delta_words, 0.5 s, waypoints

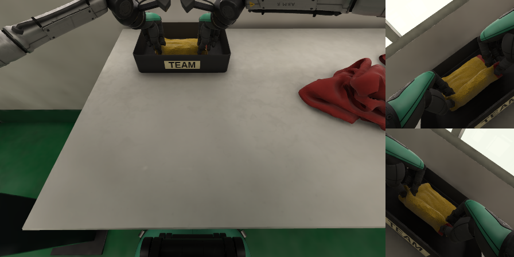R 31 294 526, -16 98 11, -17 -13 98, 2, tips 24 33 125, 21 52 126, 6 48 124, -13 47 121, -28 49 110. L -110 295 531, 15 98 11, -13 13 -98, 4, tips 9 -33 125, 21 -50 125, 4 -54 128, -12 -46 121, -28 -49 109. Base. Head 0 41. Camera 1149, 0 84 54, 100 0 0

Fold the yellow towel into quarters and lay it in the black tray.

R right 1 down 15 near 8 tipnear 4 close 2t495538482i498475488m499493496r500501500l500500500 L down 16 near 8 tipnear 4 close 4t510461482i497522490m501515492r501504498l500500500
